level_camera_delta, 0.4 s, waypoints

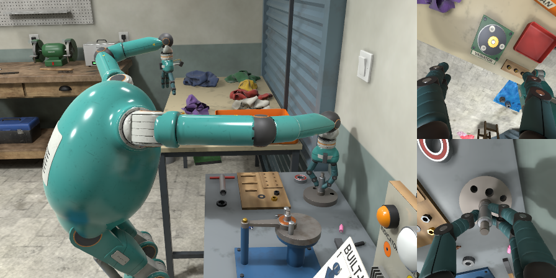R 390 662 1159, 0 100 0, 95 0 -32, 10, tips 0 -19 145, 12 10 147, -12 7 146. L -207 473 1809, 1 100 0, 39 0 -92, 126, tips 0 75 145, 12 -74 147, -12 -74 147. Base. Camera 726, -1 38 92, 100 2 0

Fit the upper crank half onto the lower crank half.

R500486501500500500490t500528485i500475487m500480489 L499500500500500500500 B500500500
